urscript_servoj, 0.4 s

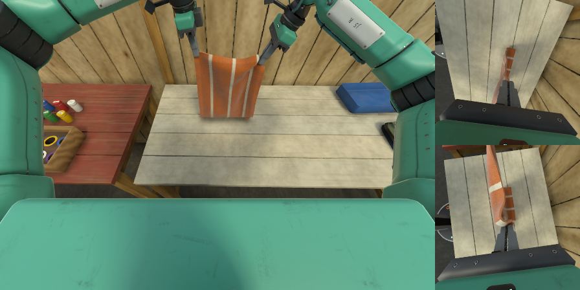R joints 89 39 -70 85 -81 88 -43, 678 -166 1144, 9 40 -91, 100 -2 9, 4. L joints 105 24 -90 78 103 -89 -35, 681 76 1172, 9 -14 -99, 100 0 9, 3. Torso joints 659. Base. Head 0 58. Camera 126 -1 1435, 53 0 -85, 0 -100 0
servoj([1.5451, 0.6752, -1.2179, 1.4876, -1.4112, 1.5351, -0.7433]) # right
rq_move(246) # right
servoj([1.8383, 0.4175, -1.5685, 1.3607, 1.7922, -1.5582, -0.6188]) # left
rq_move(249) # left
set_torso([0.659])
set_base([0.000, 0.000, 0.0000])
set_head([0.0004, 1.0106])

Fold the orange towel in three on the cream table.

servoj([1.5173, 0.7142, -1.2073, 1.5748, -1.3878, 1.5453, -0.6906]) # right
rq_move(255) # right
servoj([1.8263, 0.4528, -1.5601, 1.4549, 1.8124, -1.5678, -0.5567]) # left
set_torso([0.661])
set_base([0.000, 0.000, 0.0001])
set_head([-0.0005, 1.0092])
